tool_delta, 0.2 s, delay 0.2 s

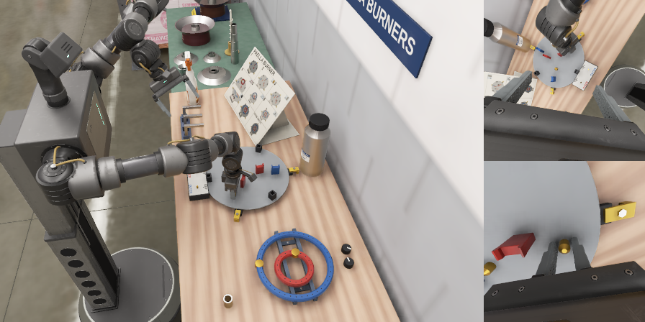R -47 1206 1005, 0 100 0, -18 0 -98, 26. L -222 810 1092, 48 87 -14, -83 40 -39, 110. Base. Camera 2138, -1 71 70, 100 1 0

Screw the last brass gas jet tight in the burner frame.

R500500500500500399500 L501500500 B500500500
